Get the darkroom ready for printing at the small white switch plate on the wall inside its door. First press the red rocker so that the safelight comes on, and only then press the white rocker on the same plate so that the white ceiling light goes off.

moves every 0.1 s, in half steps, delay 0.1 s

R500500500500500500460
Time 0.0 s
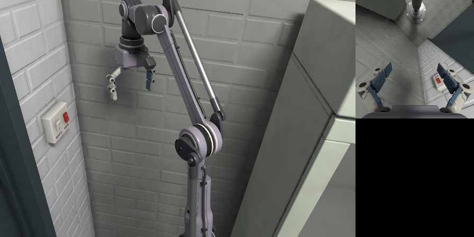C533 R474597425500600500421500439106

R489506504503494506460
R469516510509486515460
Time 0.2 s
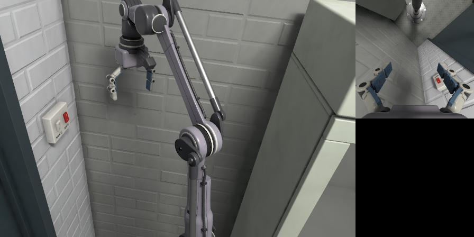C533 R473597425499600501422499438095

R454522513512478520460
R448526516513474524460
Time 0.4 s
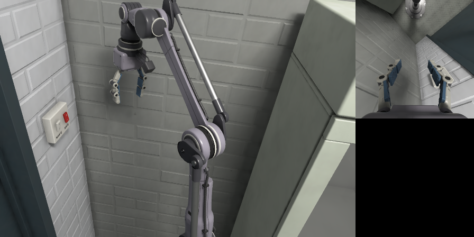C533 R470599427493600504425497433058

R446526517513474524460
R448526516515474524460
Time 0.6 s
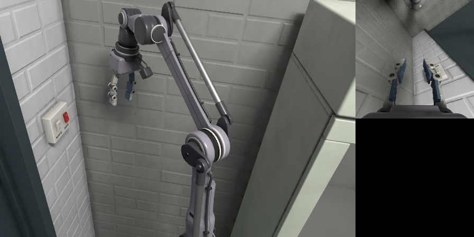C533 R464602428484598507433494426033

R446526517515474526479
R446526517513474526500
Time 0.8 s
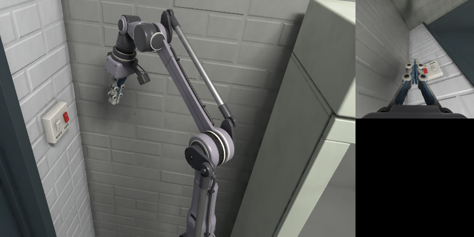C533 R457606431472595511443493418000

R448524516513474526500
R448524516515474526500
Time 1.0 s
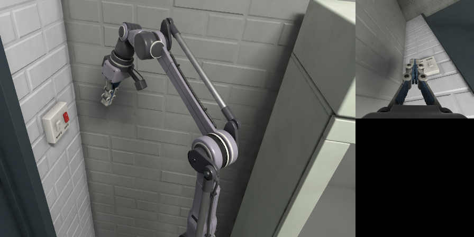C533 R452608432464593512450492414000

R446526517515474526500
R446526517513474524500
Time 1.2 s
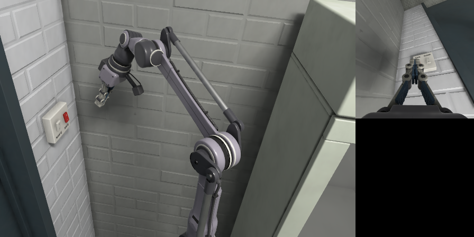C533 R447610434454588513460493409000

R448526516513474524500
R448524516515474526500
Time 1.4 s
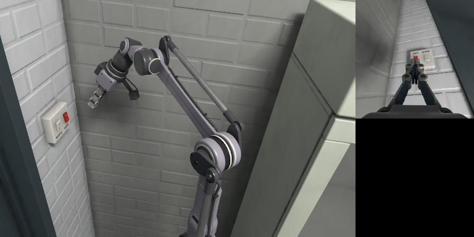C533 R439614436443581512472495404000

R452522513513476524500
R460520512510480520500
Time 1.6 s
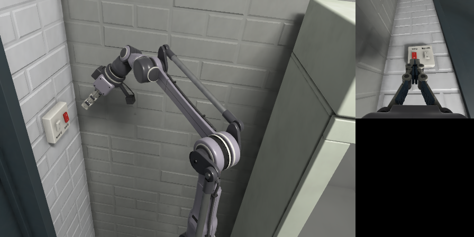C533 R434617438435575511481498402000

R473514507507486513500
R488506502503494506500
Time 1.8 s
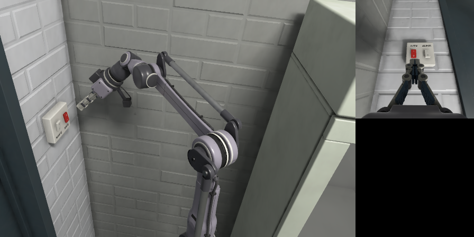C533 R431618439431571509486499401000

hold
hold
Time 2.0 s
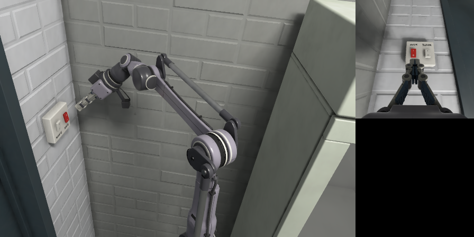C533 R430618439430571509488500401000

R498504500
R491530504
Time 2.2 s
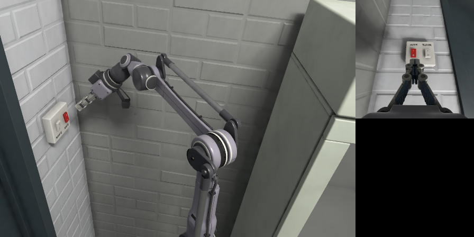C533 R430619439430571509488500401000

R481558506
R475568507
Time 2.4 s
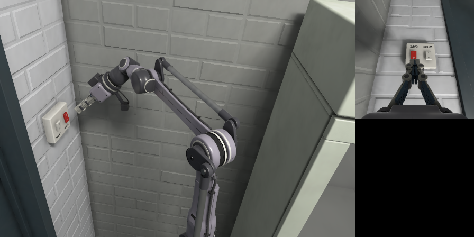C533 R428625439430570509488500401000

R473564507
R473544507
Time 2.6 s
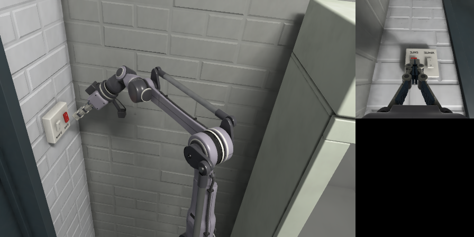C533 R426630440430570509488500401000

R474522503
R476508503
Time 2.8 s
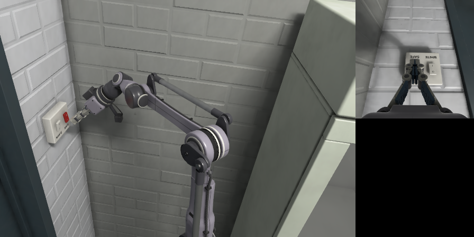C533 R423634441430570509488500401000

R480502502
hold
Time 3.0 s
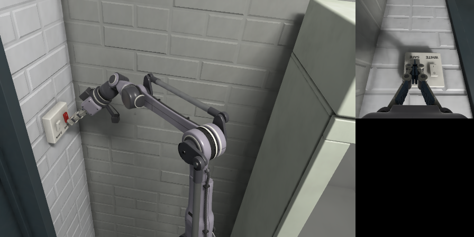C533 R420635441430571509487500401000

hold
R509498496
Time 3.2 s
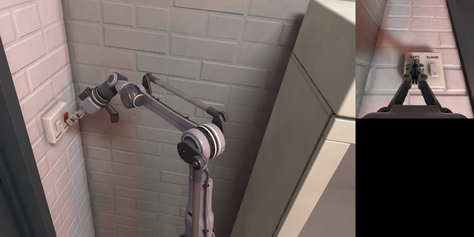C533 R420635441430571509487500401000

R524496489
R527490472
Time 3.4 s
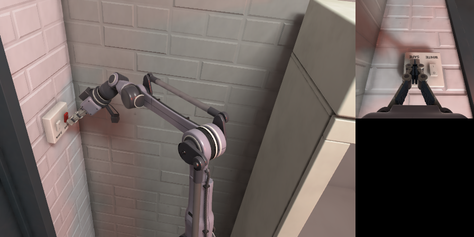C533 R421635440430571509487500401000

R520482455
R502478447
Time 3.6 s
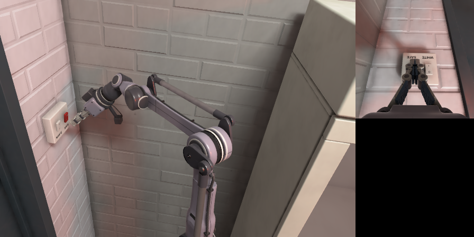C533 R425633435430571509487500401000

R487478452
R477484468
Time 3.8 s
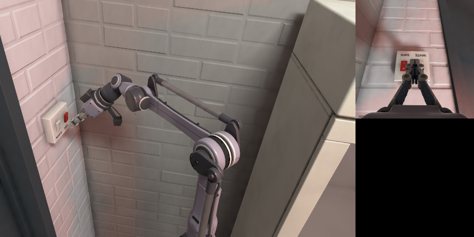C533 R424631431430571509487500401000

R475492485
R477498496
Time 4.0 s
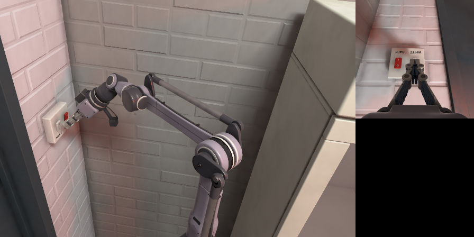C533 R421629428430571509487500401000

R480500502
R488500502
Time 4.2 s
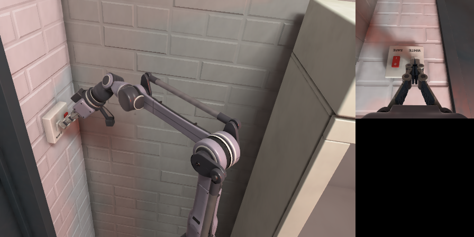C533 R418629428430571509487500401000

hold
hold
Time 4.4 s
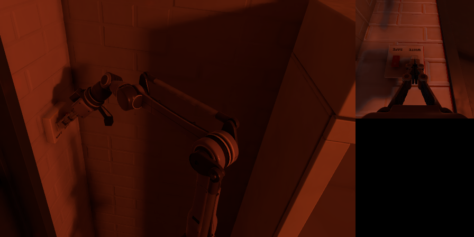C533 R418629428430571509487500401000

R512500498
R532496496500500500540
R552480494501500494540
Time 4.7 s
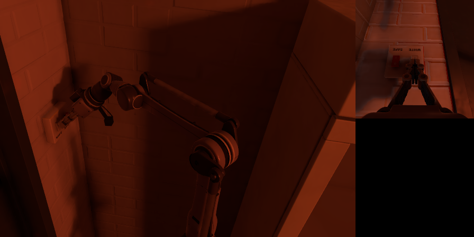C533 R419629428430571509487500401000

R564462494500500488540
R564448494497500484540
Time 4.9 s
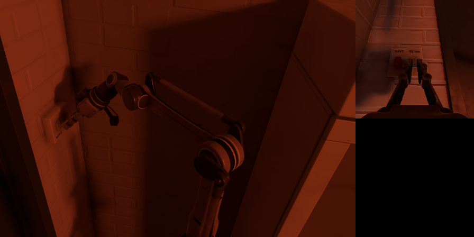C533 R424627427431572509487500401023

R560440492497500484540
R546444493499500484540
